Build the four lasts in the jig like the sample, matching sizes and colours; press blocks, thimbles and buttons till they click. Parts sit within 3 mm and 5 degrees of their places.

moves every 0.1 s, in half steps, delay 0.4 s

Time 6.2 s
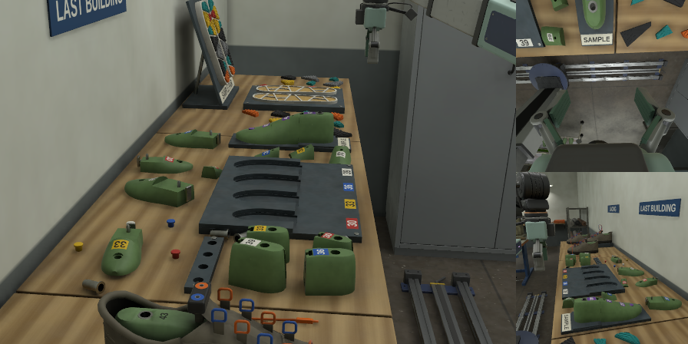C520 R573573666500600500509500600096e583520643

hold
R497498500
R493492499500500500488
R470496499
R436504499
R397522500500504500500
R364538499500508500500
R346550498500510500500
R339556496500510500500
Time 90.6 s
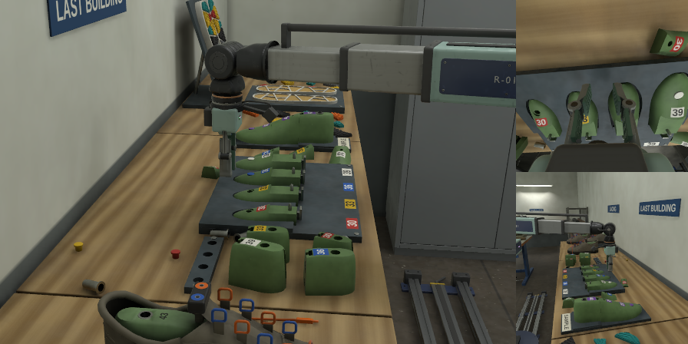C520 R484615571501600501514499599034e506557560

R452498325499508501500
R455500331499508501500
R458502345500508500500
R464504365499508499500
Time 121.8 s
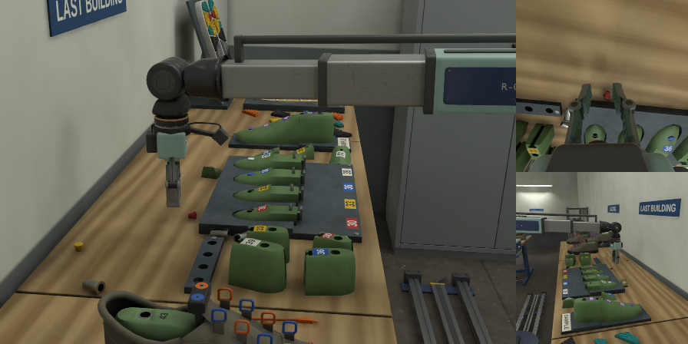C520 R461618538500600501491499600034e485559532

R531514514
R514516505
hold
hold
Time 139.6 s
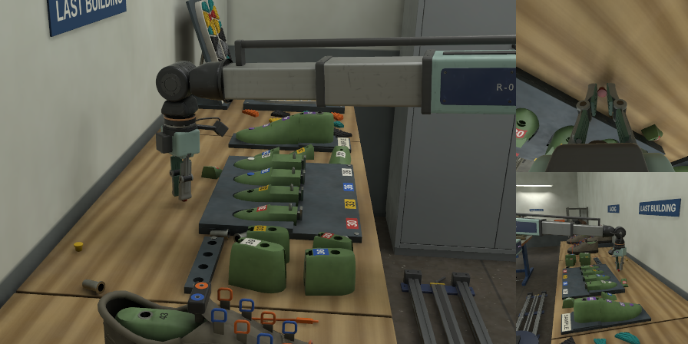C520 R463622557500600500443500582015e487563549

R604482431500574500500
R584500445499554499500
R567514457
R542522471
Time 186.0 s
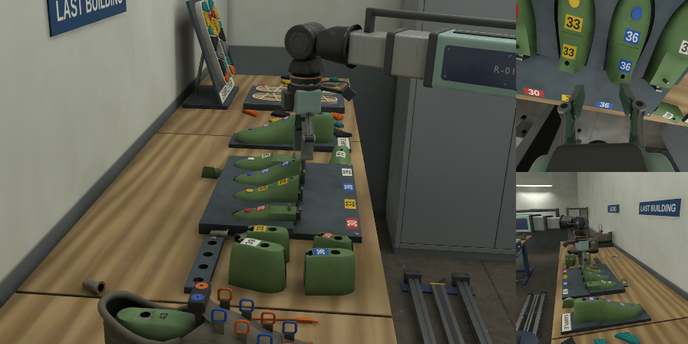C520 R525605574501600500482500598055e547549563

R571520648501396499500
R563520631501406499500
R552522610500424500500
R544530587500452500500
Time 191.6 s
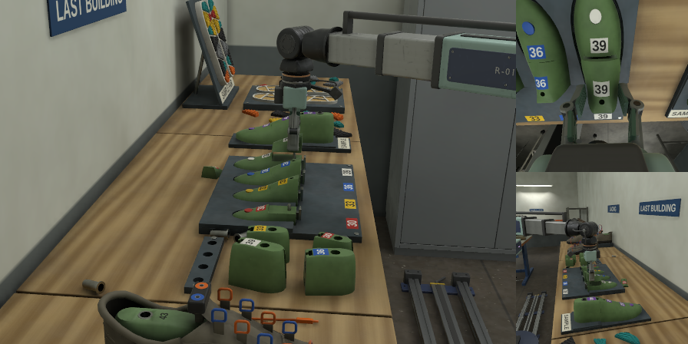C520 R522611608500600501509499600050e540554591

hold
hold
hold
R500508500500500500500
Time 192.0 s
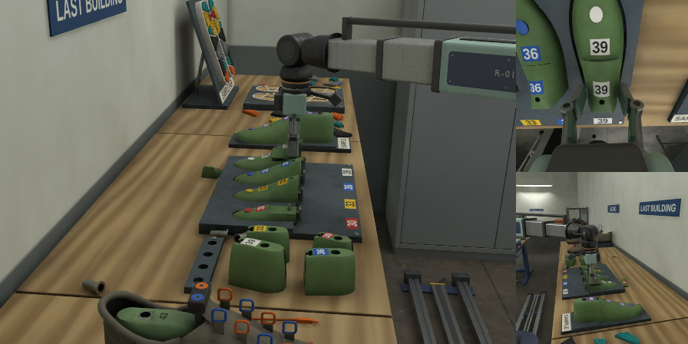C520 R521615607500600501508499600050e540557591

R500516500
R500522500
R500528500
hold
hold
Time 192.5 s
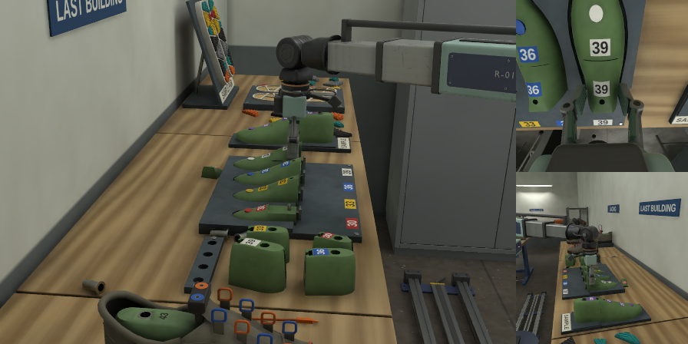C520 R521616607500600501508499600050e540558591

hold
R500514500
R500502500
R500500500
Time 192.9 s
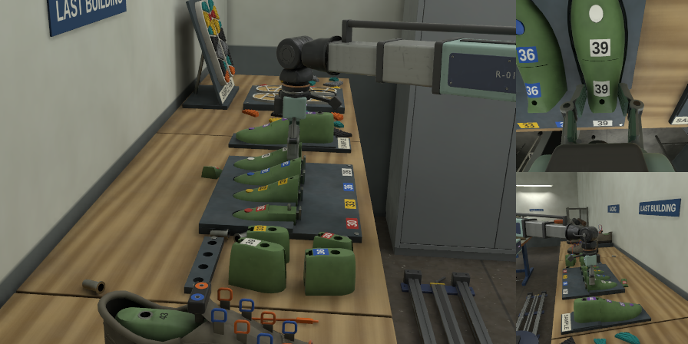C520 R521616607499600502508498600050e540558590

R500500500497500497513
R500498500
hold
hold
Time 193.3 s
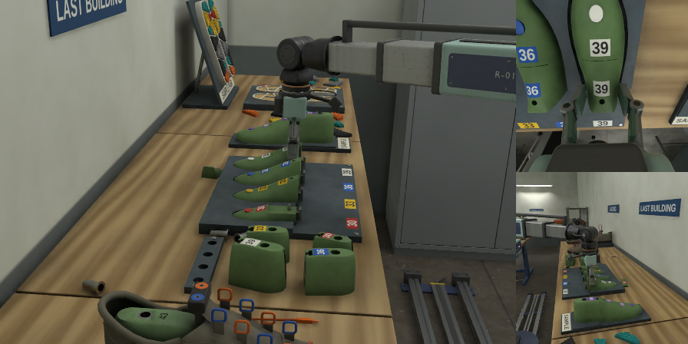C520 R521616607499600502508499600050e540558590

hold
hold
hold
hold
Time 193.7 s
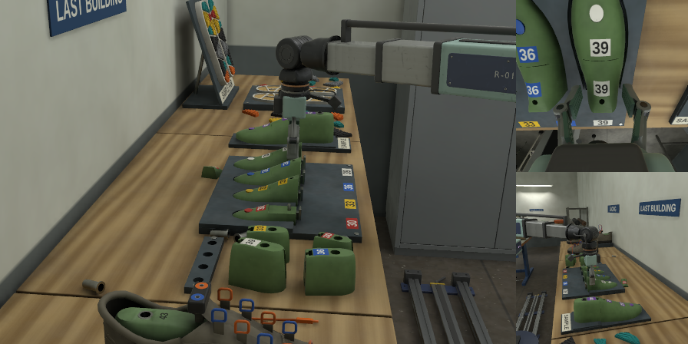C520 R521616607500600501508499600063e540558591

R500492500
R499480496
R495454476
R492434448500500500494
R487436404
R480450366
R477474338
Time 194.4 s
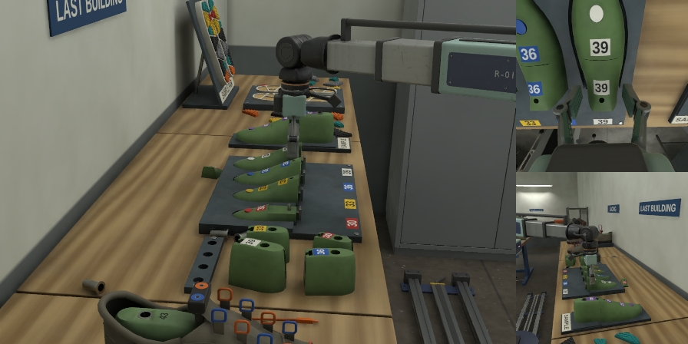C520 R521615607500600500508500600063e540557591

R472490325
R474500321500502500500
R475504319
R474504318
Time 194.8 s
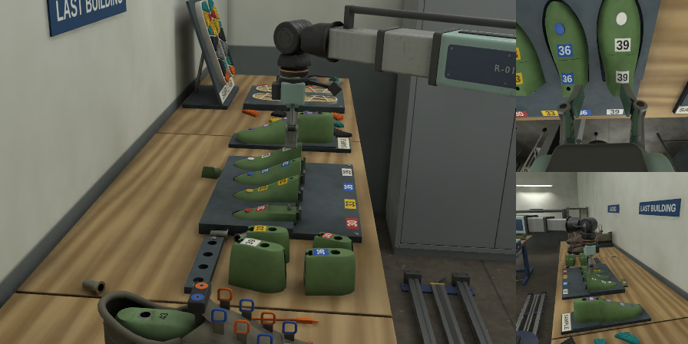C520 R520606595501600500508499600057e539549580

R474504318
R472506319
R472506319
R474506321
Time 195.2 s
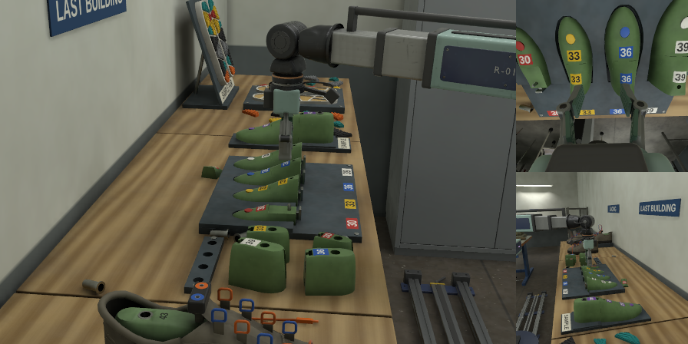C520 R515604568501600501508499600057e537548556

R475506322
R477508335
R478510350
R480514374
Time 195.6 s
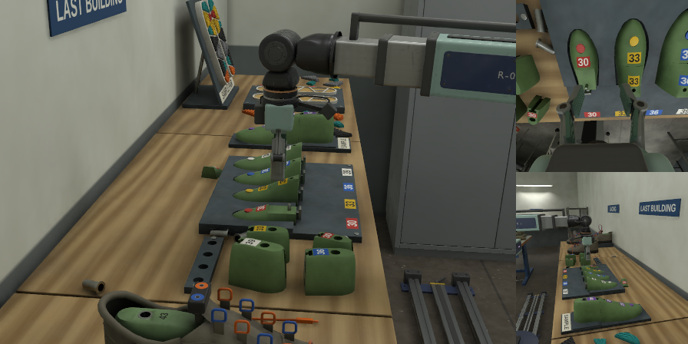C520 R510605540501600501509499600057e534549532

R483518397
R489520431
R494522460
R498516482
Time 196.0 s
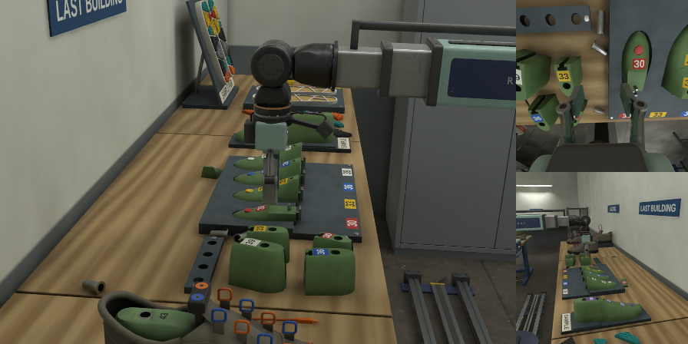C520 R506606513501600501509498600057e531550510

R498510493
hold
hold
hold
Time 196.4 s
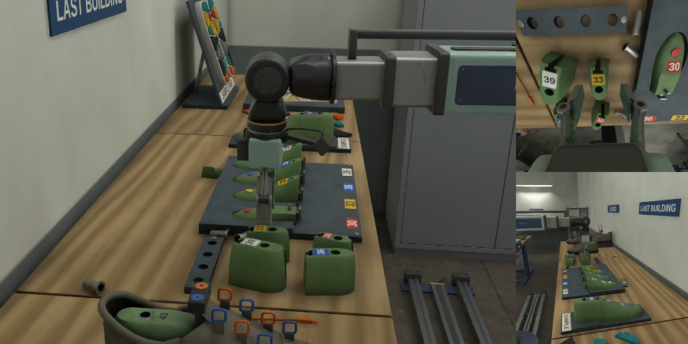C520 R504609500501600501509499600057e529552499

R500504500
R500512500499502501500
R501530501
R500548503
R499560501
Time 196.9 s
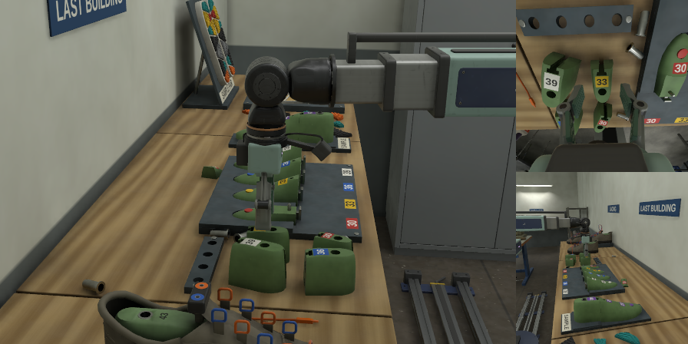C520 R504610499501600501509499600057e529553498

R499564501
R500552500
R500536500500500500460
R500518500500500500460
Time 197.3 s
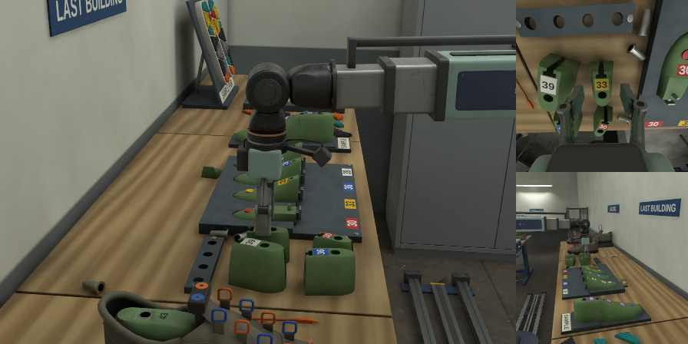C520 R504614499500600500509500600057e529556499

R503508500500500500460
hold
hold
hold
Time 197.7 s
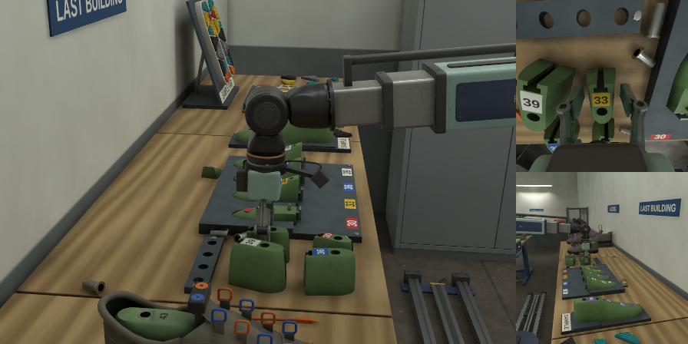C520 R504623499500600500510500600057e529563499

hold
R500500500500500500460
R500500500500500500490
R500500500500500500490
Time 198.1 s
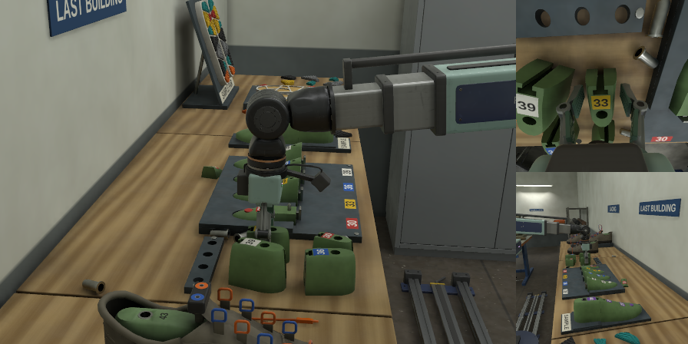C520 R504624499500600500510500600057e529564499

R500500500500500500490
hold
hold
hold
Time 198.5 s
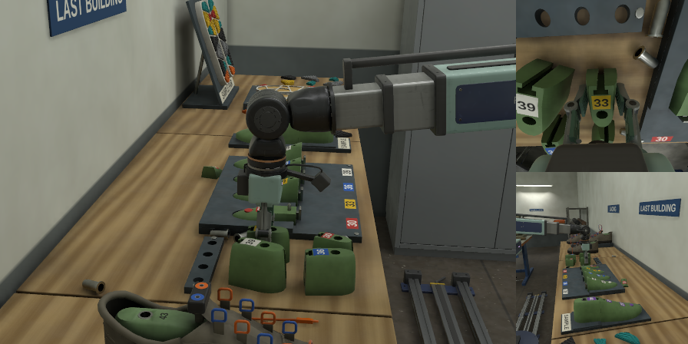C520 R504624499500600500510500600041e529564499

hold
R500492500
R501482504
R510460521
R520440545
R536428580
R550428610
R561436632
R567444643
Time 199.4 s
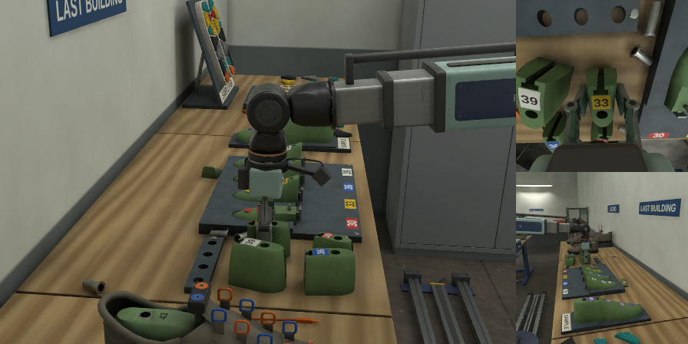C520 R505621500500600500510500600041e530562500

R568448648
R570452649
R567460646501502499500
R563472636
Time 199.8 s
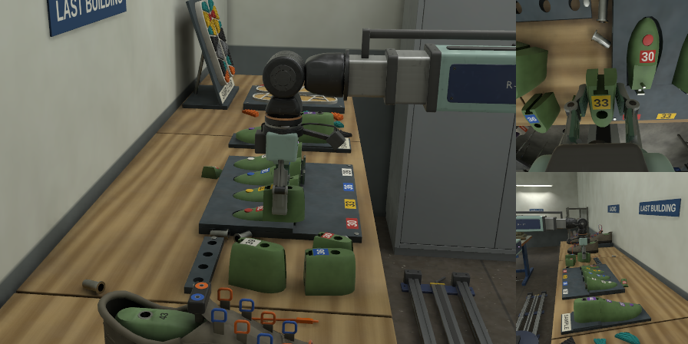C520 R513609518500600499510501600041e536553512

R554492620
R544512598
R532536570
R520552545
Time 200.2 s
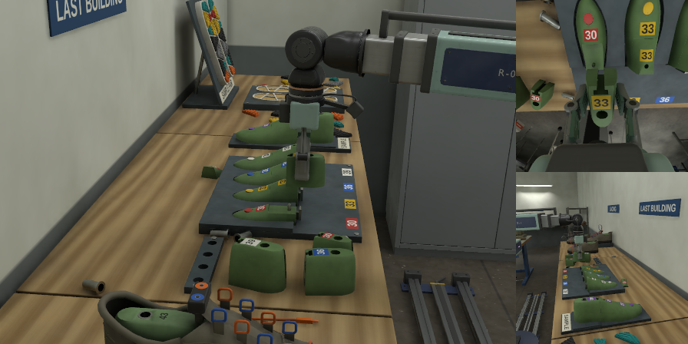C520 R523602540500600499510501599041e546547530

R510552524
R504540510
R501524504
hold
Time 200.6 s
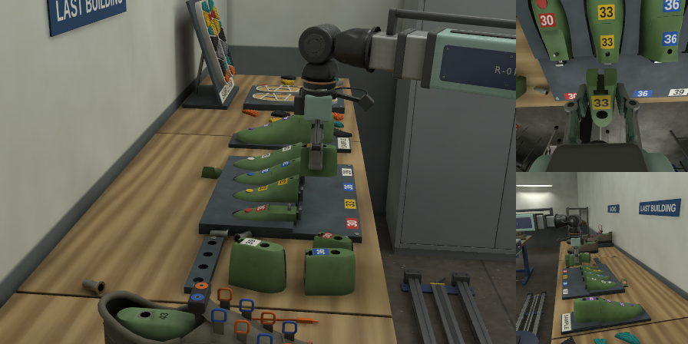C520 R530604555500600499510500599041e552547544

hold
hold
hold
R496504499
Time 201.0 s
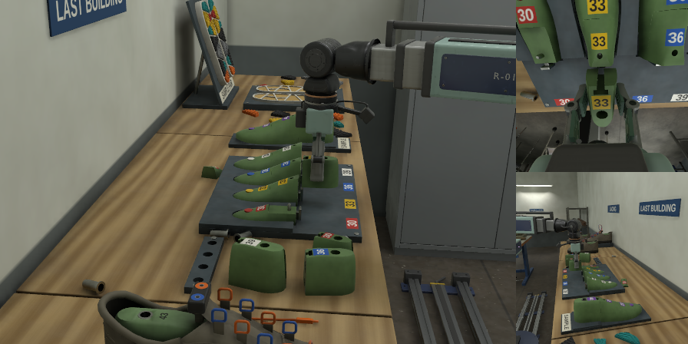C520 R531611557500600500510500599041e553553546

R492508500
R489512500
R489514500
R493518499
R497520500
R500520500
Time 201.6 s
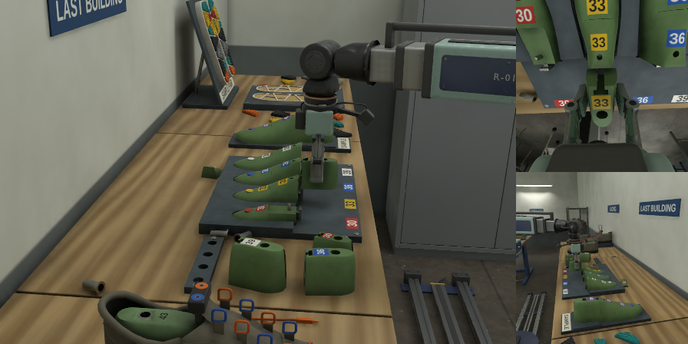C520 R531612557500600500510500599041e553554546

R500518500
R500512500
hold
hold
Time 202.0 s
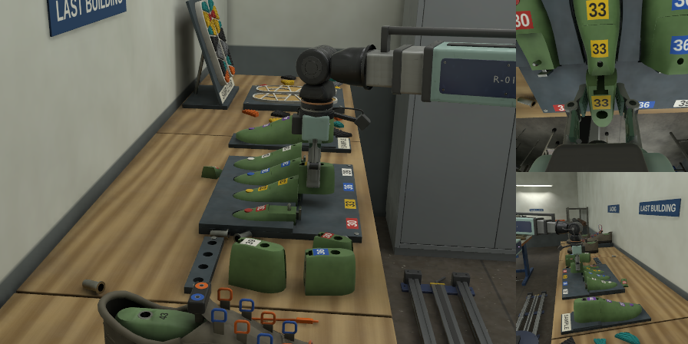C520 R529614557500600500510500599041e551556546

hold
R500506500499498501500
R500514500
R503520500500496500500
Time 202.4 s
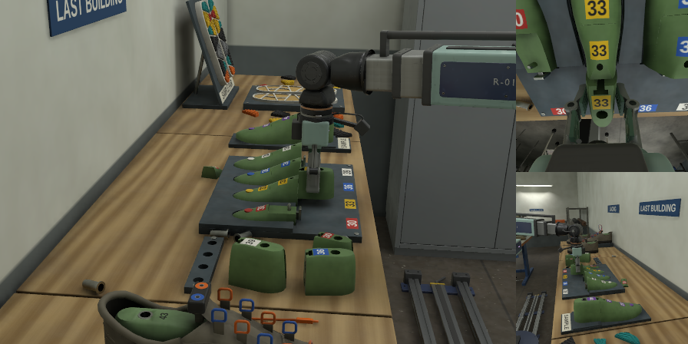C520 R529617557500600500510500599041e551558546

R503520500
hold
R500508500500498500513
R500504500
R500504500
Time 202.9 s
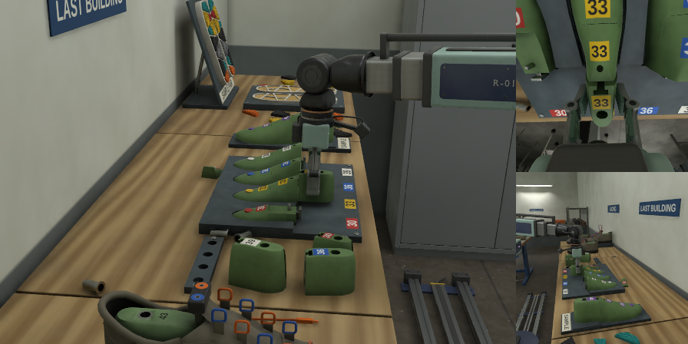C520 R529618557500600499510501600041e552560546

hold
hold
hold
hold
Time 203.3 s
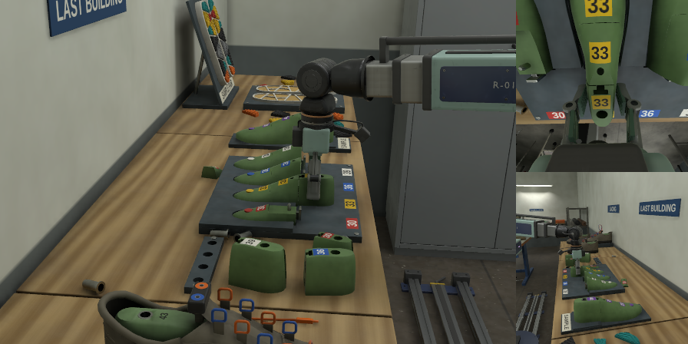C520 R530620557500600500508500600053e552561546

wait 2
R500494500
R500482500
R501452496
R500424486500500500511
R499410449
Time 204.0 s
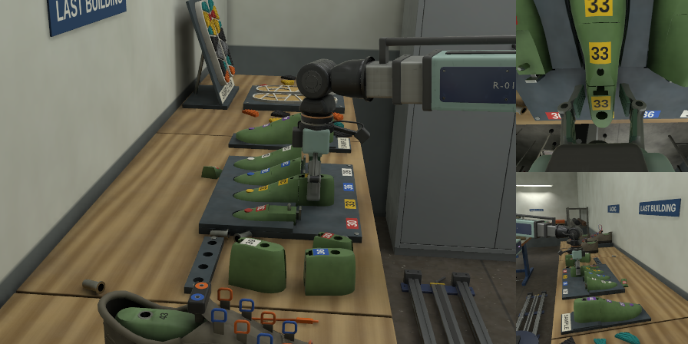C520 R530621557500600500508500600054e552561546

R499416407500498500500
R500440368500496500500
R499466346
R499488335500494500500
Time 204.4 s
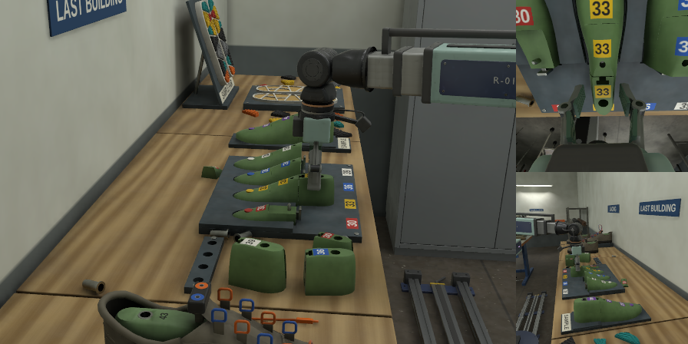C520 R530613556500600500508500600056e552557546

R499498329
R499504326500494500500
R499506326
R499508326499494499500
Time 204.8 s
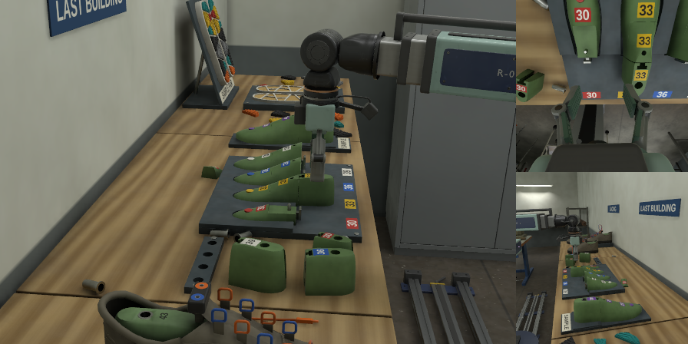C520 R529604540500600500507500600065e553548531

R498508330499494499500
R499508343497494500500
R498510359497494500500
R498516381
